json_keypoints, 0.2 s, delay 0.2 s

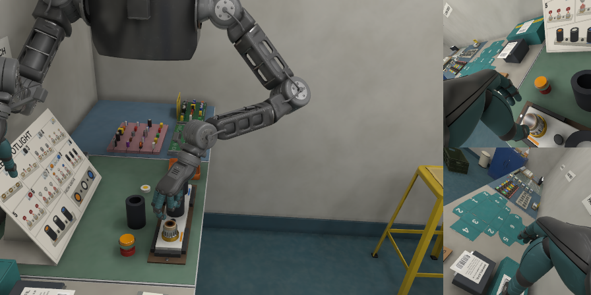R 679 -162 1163, 0 0 -100, 100 0 0, 96, tips 15 -12 123, 21 106 124, 4 106 125, -13 107 122. L 433 130 947, 0 -1 -100, -82 57 0, 46, tips 15 -17 124, 24 -77 125, 7 -77 125, -10 -40 66. Base. Camera 1300 267 1626, -88 0 -48, -3 100 5
{"right": {"points": [678.9, -162.0, 1283.1, 620.9, -162.0, 1163.0, 736.9, -162.0, 1163.1], "thumb": [14.9, -12.0, 123.1], "index": [21.1, 105.6, 124.2], "middle": [3.9, 106.3, 125.3], "ring": [-12.6, 106.7, 121.6]}, "left": {"points": [433.4, 130.6, 1066.6, 406.3, 148.7, 946.5, 460.0, 111.1, 946.6], "thumb": [15.0, -16.8, 124.1], "index": [23.5, -77.4, 125.3], "middle": [6.6, -77.4, 124.9], "ring": [-9.9, -40.3, 66.2]}, "base": [0.0, 0.0, 0.000]}

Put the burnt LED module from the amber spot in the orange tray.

{"right": {"points": [679.2, -162.0, 1283.2, 621.1, -162.0, 1163.2, 737.1, -161.9, 1163.2]}, "left": {"points": [433.3, 132.7, 1042.6, 406.1, 150.9, 922.5, 460.0, 113.2, 922.6], "thumb": [15.2, -16.8, 124.3], "middle": [6.6, -78.0, 125.1], "ring": [-9.9, -40.3, 66.3]}, "base": [0.1, 0.0, 0.000]}
